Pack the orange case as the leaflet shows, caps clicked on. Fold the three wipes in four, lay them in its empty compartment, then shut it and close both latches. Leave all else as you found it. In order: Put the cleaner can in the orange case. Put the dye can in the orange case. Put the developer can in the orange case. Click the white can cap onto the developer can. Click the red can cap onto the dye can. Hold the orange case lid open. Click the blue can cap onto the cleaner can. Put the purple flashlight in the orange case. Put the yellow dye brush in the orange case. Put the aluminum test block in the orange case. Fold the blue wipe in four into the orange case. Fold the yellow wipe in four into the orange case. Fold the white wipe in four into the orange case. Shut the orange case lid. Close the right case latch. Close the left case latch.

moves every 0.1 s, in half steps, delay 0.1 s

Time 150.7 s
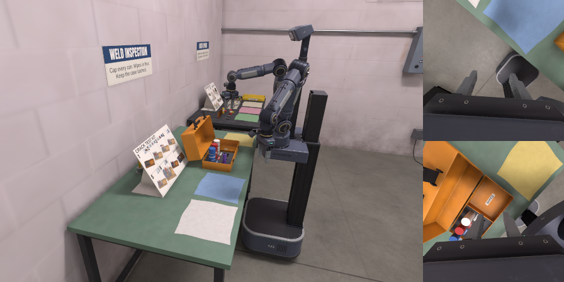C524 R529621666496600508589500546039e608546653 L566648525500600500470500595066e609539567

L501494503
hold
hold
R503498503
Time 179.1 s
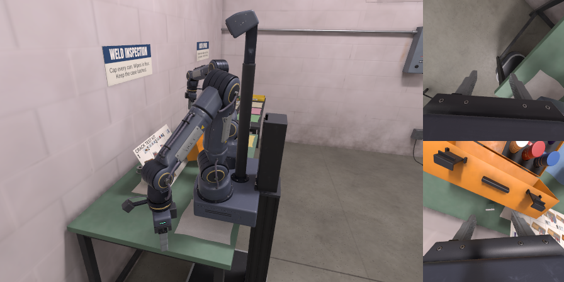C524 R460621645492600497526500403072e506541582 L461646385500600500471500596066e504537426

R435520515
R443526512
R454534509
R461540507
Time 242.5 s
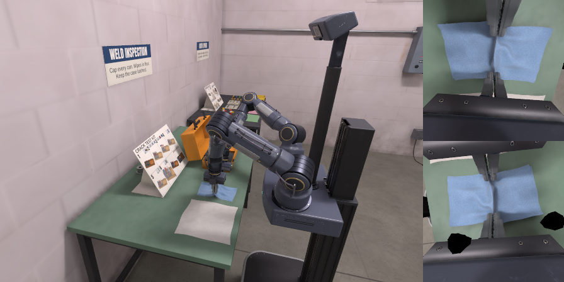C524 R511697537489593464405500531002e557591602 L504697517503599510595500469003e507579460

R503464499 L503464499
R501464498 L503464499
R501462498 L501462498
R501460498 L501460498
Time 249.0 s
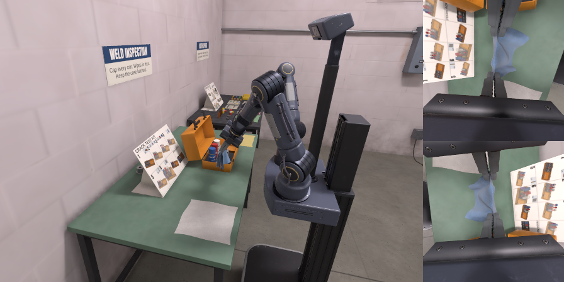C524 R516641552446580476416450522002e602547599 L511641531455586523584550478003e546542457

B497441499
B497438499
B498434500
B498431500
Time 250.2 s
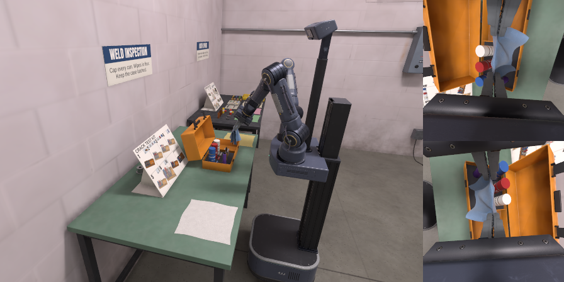C524 R543641637446580475416450522002e627547680 L537641616455586523584550478003e571542538

B498454499
L501498496 B498461499
B499469500
B499476500
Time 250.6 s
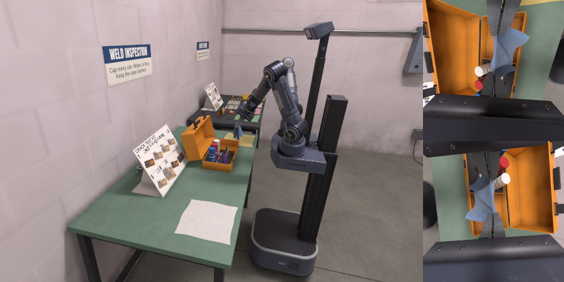C524 R548641653446580476416450522002e633547699 L542641633455586523584550478003e577542558

B500484500
B500492500
hold
hold
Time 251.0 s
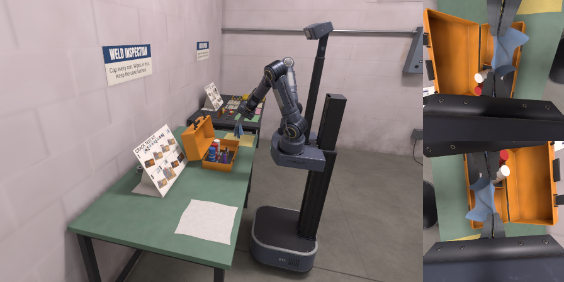C524 R550641660446580476416450522002e635547707 L544641640455586523584550478003e579542565

hold
hold
hold
hold
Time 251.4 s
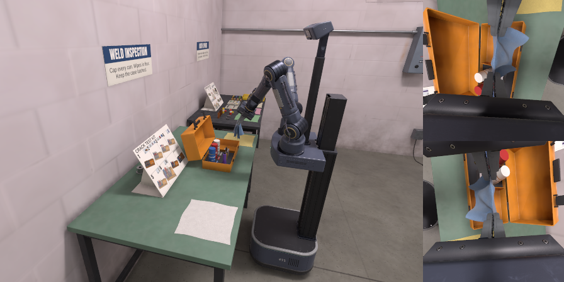C524 R550641660446580476416450522002e635547707 L544641640455586523584550478003e579542565

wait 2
R478504507501500504500 L479504505501500504500
R455508514504500508500 L457508514503500510500
R445510519503500510500 L445512519503500510500
R447508517503500510500 L447510517503500510500
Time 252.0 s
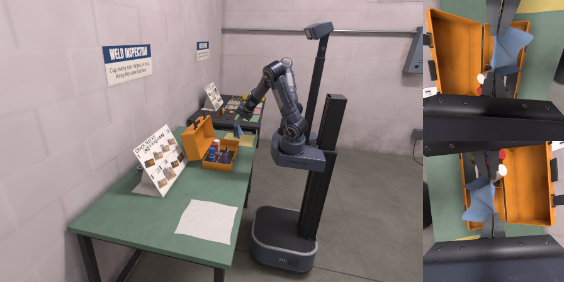C524 R545642662444579476418448522002e631548708 L539642641452585524582553478003e577543567

R449508518503500510500 L449508518503500510500
R447508517503500510500 L447508517503500510500
R447508517503500510500 L446510515503498510500
R447508517503500510500e462520510 L448508515503500510500
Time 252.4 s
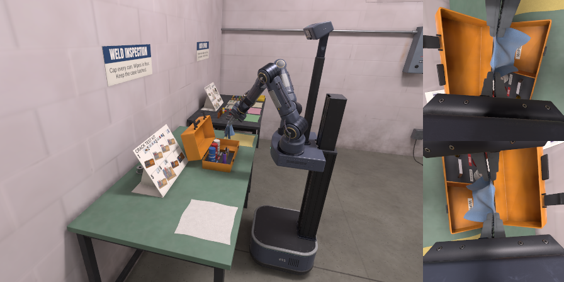C524 R533645666438576477421442521002e622551709 L527644645447581525579558479003e572546573

R446508519503500510500e463526514 L447508517503500510500
R449508518503500510500e467528516 L449510518503500510500
R452508517503500510500 L450510516503500510500
R452510517503500510500 L452510515503500510500
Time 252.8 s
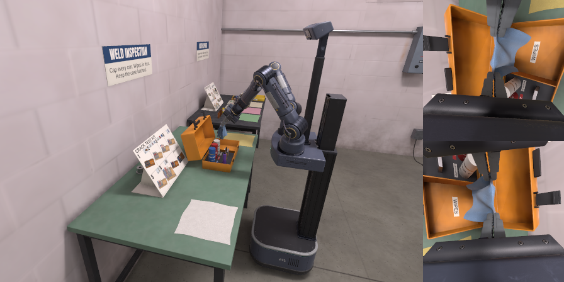C524 R522647669434572479425437519002e614557712 L517647649442577526575563480003e567550578

R455512514501500509500 L455512512503498510500
R460514511501500509500 L461516509504500508500
R462516510502500507500 L462516510502500507500
R462516510502500507500 L463516508502500507500
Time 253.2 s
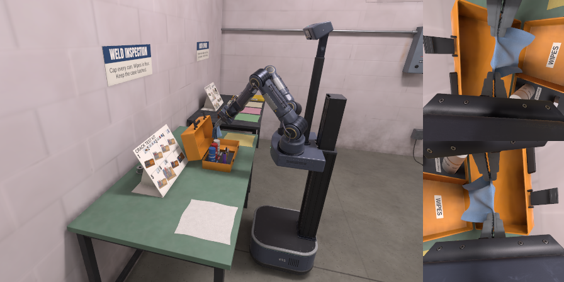C524 R511650672430568479429432518002e607565716 L506650652437573527571568482003e563555582

R463516508504500508500 L463518508502500507500
R465518509504502508500 L465520509504500508500
R465518509502502507500 L465518509504500508500
R468516508502500507500 L468516506502500507500
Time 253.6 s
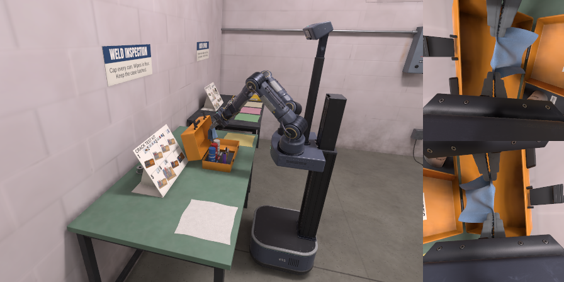C524 R502654675426564481433428517002e602574720 L497655655433569528567572483003e559560586

R480510503 L480510502501500504500
hold
R503496499499500502500 L503496499
hold
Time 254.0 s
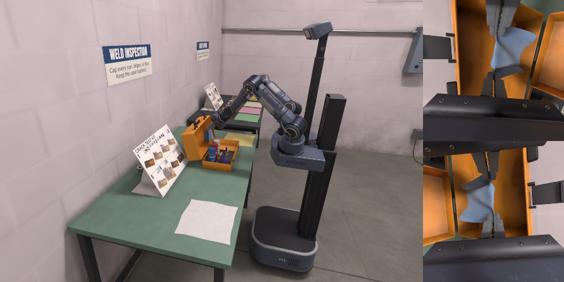C524 R497657676424562481435426516002e599580722 L492657656431567529565574483003e557563588

hold
R501500496
hold
hold
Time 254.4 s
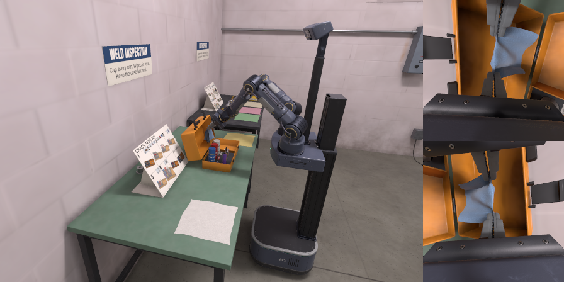C524 R497657676424562481435426517002e600581723 L492657656431567529565574483003e557563588

hold
hold
hold
hold
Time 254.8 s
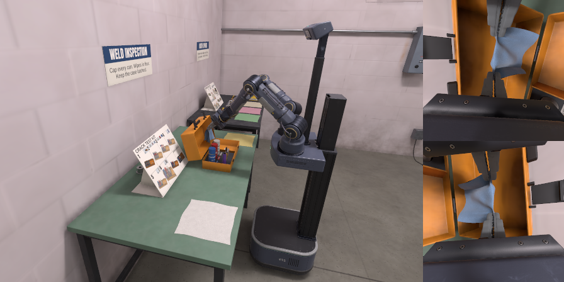C524 R497657676424562481435426517002e600581723 L492657656431567529565574483003e557563588

hold
hold
hold
hold
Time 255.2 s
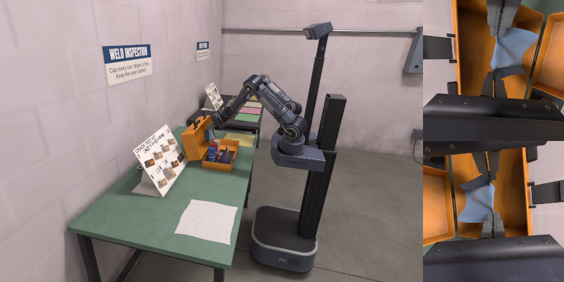C524 R497657676424562481435426517002e600581723 L492657656431567529565574483003e557563588

R498506499 L496508499
R494514500 L494516500
R491520501 L492520499
R491518501 L492518499
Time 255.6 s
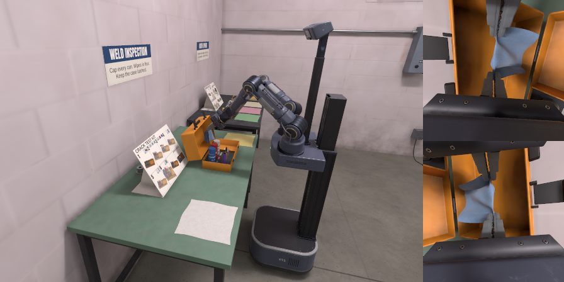C524 R496659676424562481435426517002e599583723 L491659656431567529565574483003e556565589

R496518499 L496518499
R501514498 L501514498
R510512497501500498500 L508512496501500498500
R517508495499500496500 L515508495
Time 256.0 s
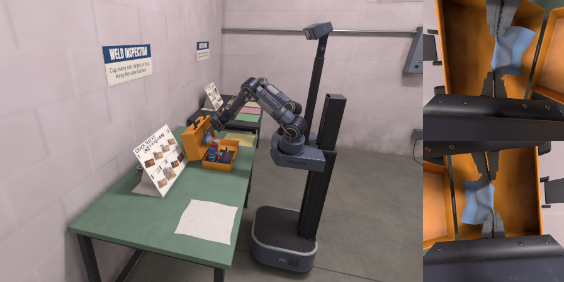C524 R495663677424562481435426517002e597587724 L490663656431567529565574483003e554568590

R522506493499500496500 L522506493499500497500
R524504492499500496500 L524504492498500495500
R526504492499500496500 L526504492
R527506490499500496500 L529504491499500496500
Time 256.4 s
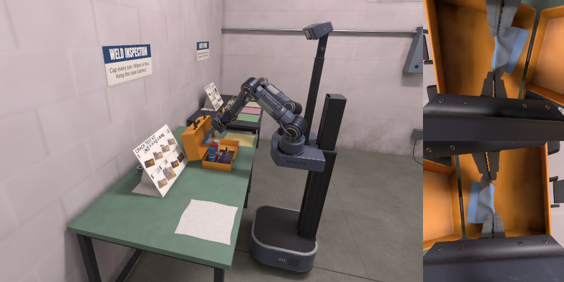C524 R498665676426564480433427517002e598586725 L493665656433568528566573483003e554567589

R527506490499500496500 L526504492499500496500
R527504490498500495500 L526506492499500496500
R526504492498500495500 L526506492499500496500
R526506492499500496500 L527506490498500495500
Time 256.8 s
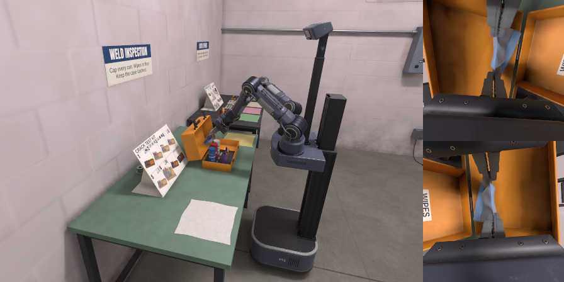C524 R504666674428566480431430518002e600585726 L499666654435571528569570482003e555566589

R528510493499500496500 L527508490498500495500
R529512491498500493500 L529510491498500493500
R529512489498500493500 L529512491498500493500
R529512489498500493500 L529514491498500493500
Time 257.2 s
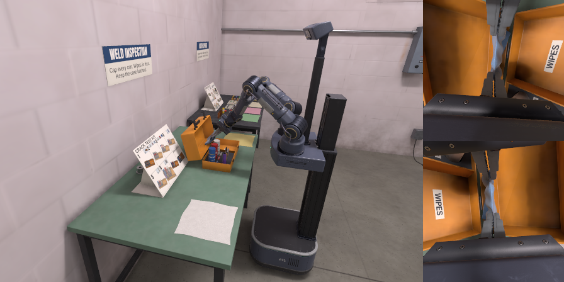C524 R510668673431569479428434519002e602584726 L505668653439574527572566481003e556564588

R529514491498500493500 L529516489498500493500
R529514491498500493500 L529514491498500493500
R529514491498500493500 L529514491498500493500
R529514491499500491500 L529514489498500493500
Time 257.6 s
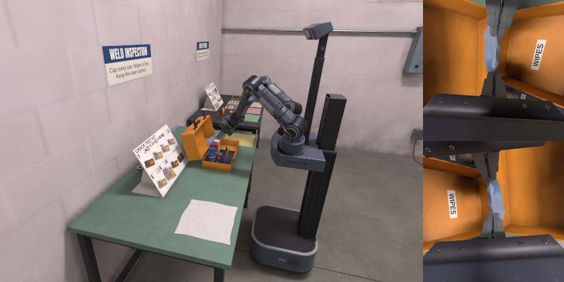C524 R515671672434572478425437519002e603584727 L510671651442577526575563480003e556564589

R529514491499500491500 L529514489499500491500
R527512490498500493500 L527512490498500493500
R519508494 L517506493499500496500
R508502496
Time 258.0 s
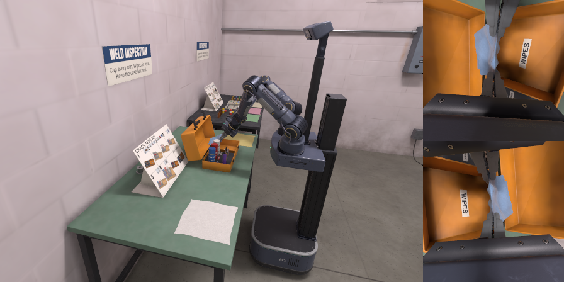C524 R522675670439576477421443521002e603583727 L517675649447581525579558479003e556564589

hold
hold
hold
hold
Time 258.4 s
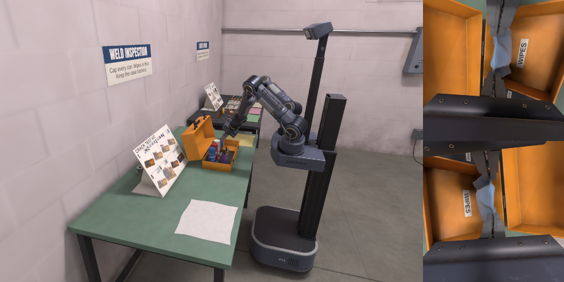C524 R523675670440576477420443521002e603584727 L518675649448582525580557479003e556564588

hold
hold
hold
hold
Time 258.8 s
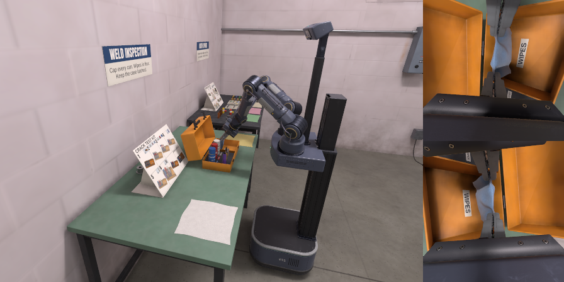C524 R523675670439576477420443521002e603584727 L518675649448582525580557479003e556564588

hold
R512504496499500497500 L510504495498500499500
R522508493499500496500 L520508492499500497500
R524510492499500496500 L524510492499500496500
R524510492499500496500 L524510493500498494500
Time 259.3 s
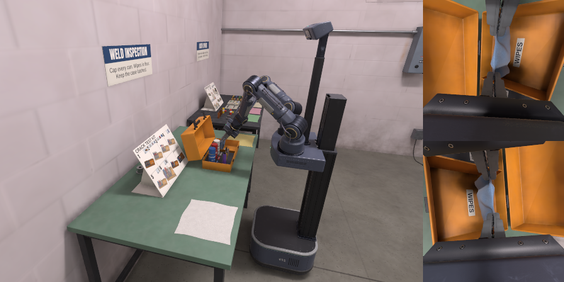C524 R525677669441577477419445521002e604584727 L520676649449583524580556479003e556564589

R524510492498500495500 L524510493498500493500
R524510492498500495500 L524510492498500495500
R524510493498500493500 L524510492498500495500
R522510493500500494500 L522512493498500495500
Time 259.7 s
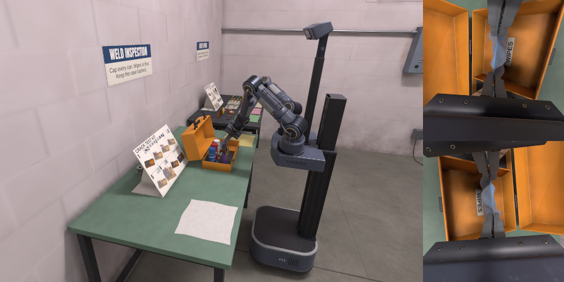C524 R530679668444579475417448522002e605585728 L525679647453585523583552479003e556564589

R518512491500500494500 L519514494498500493500
R517514493498500493500 L517514493498500493500
R515514495498500493500 L515514495498500493500
R515516495498500493500 L515516495499500491500
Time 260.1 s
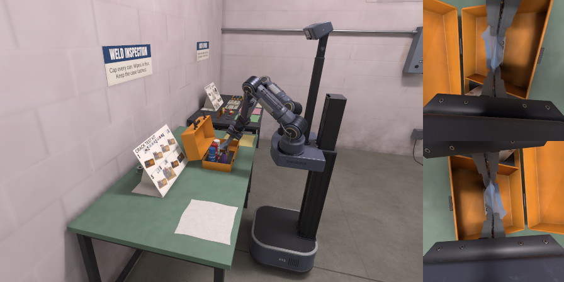C524 R534682667448582475415453522002e604585728 L529682646457588521585547478003e556565590

R513516494498500493500 L513516494499500491500
R513514494496500492500 L513516494498500493500
R512516496497500490500 L512516496498500493500
R511518498499500491500 L510516495498500493500
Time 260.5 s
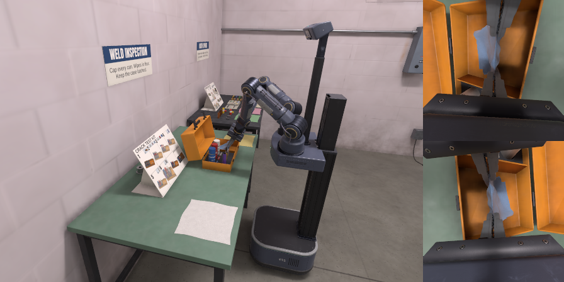C524 R536685666452584473413457523002e602585727 L531685646462590521588542477003e554567590

R508518496500498494500 L508518496498500493500
R506518496499500496500 L506520496498500493500
R505520498498500493500 L505520498
R505520498498500493500 L503520497499500496500
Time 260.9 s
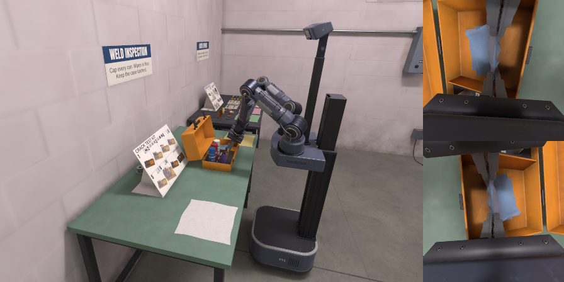C524 R538690666457586472410463523002e600585725 L533690645467592519590537477003e553570591

R503520497499500496500 L503520497498500493500
R503522499499500496500 L503520497498500493500
R503520499498500495500e481502487 L503520499499500496500
R503518497498500495500 L503518499499500496500
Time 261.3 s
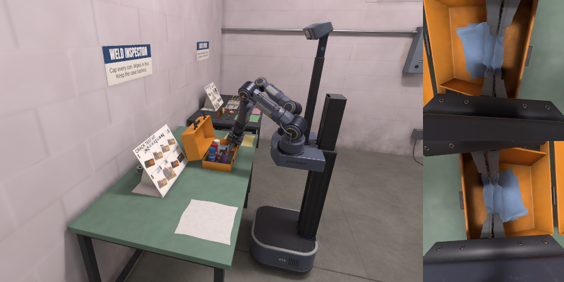C524 R538695666461588471409467523002e597587724 L533695645471594518591533476003e551573592

L503512499
hold
R503500499
L501498496
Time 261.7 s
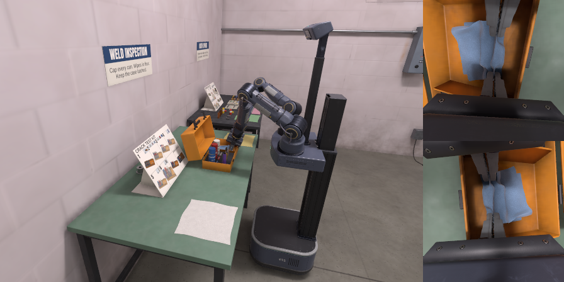C524 R538697666463588471408469524002e594587722 L533697645473594518592531476003e549576593

hold
hold
R501498496
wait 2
R503500497
hold
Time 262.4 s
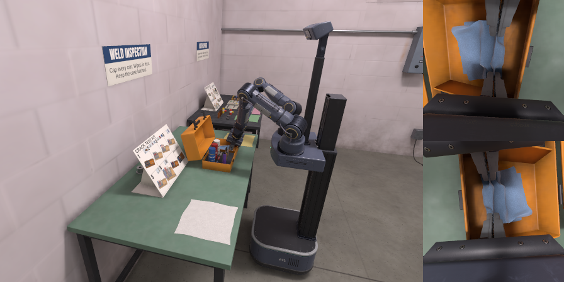C524 R538697666463588471408469524002e594587722 L533697645473594518592531476003e549576592

hold
hold
R510492497499500496500 L506492496499500496500
R515484495499500491500 L513484494498500493500
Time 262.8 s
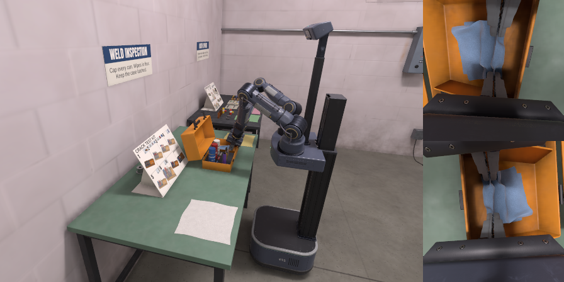C524 R539697666463588470408469524002e594587723 L533697645473595518592531476003e549575592

R515480495500500489500 L515480493498500489500
R513482494498500489500e499474485 L515482495496500486500
R511486493496500488500e504492499 L512486496496500488500
R508488494497500490511e512508515 L510490495497500490510
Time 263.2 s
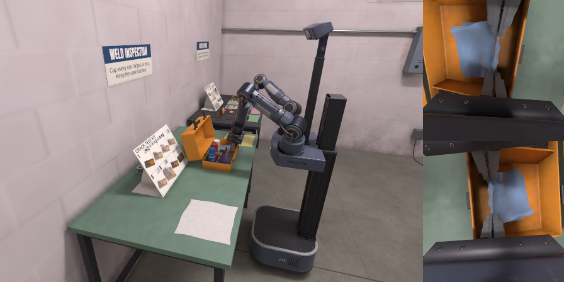C524 R541694665469590470406476524002e594580718 L536694644480597516594523476003e548574588

R508494496
hold
hold
hold
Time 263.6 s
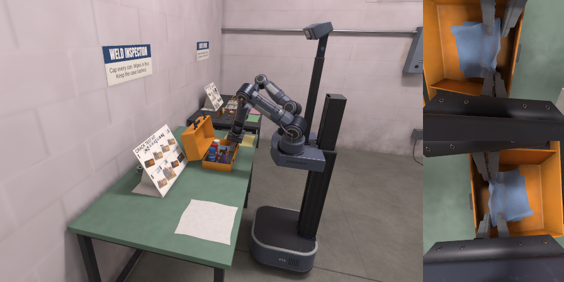C524 R542692665473591468405480524013e595580719 L537693644484598515595519475003e547575585

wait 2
R503496499 L501496498
R503494499 L501494498
R501490498 L503490499
R501488498501500498503 L503488499500500500503
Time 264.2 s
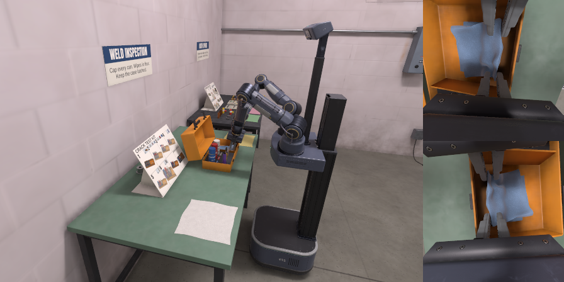C524 R542692665473591468405480524013e595580720 L537692644484598515595519475013e547574585

R503484499 L503482499
R505478498500500500505 L503478497500500500505
R508470496498500499500 L508470496501500498500
R510464497499500497504 L510464497499500496504
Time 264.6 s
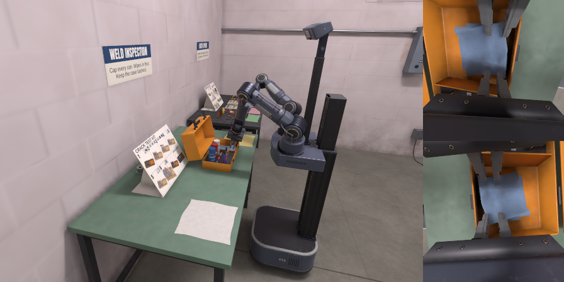C524 R542689665474591468405481524018e597579720 L537689644484598515595519475013e548572583

R510456495498500493500 L510456495498500495500
R508446494499500491506 L510448497498500493506
R505438498497500490500 L507438498498500489500
R503432499496500488505 L503432497496500486505
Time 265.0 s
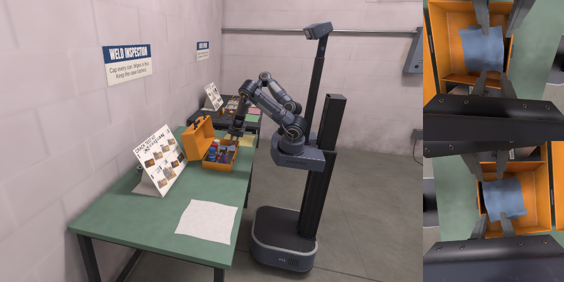C524 R544679664478592467404485525028e603575722 L539679644488598514596515475028e549568578

R503440499496500488500 L501440496496500488500
R501454496497500490500 L501454498497500490500
R501474496 L502474501
R501490498
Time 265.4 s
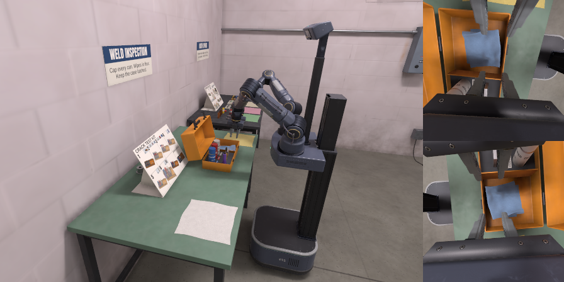C524 R544667664485593465403494525033e608572723 L539667643497599512597506475033e550566571

L501498498
hold
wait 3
R500500500
hold
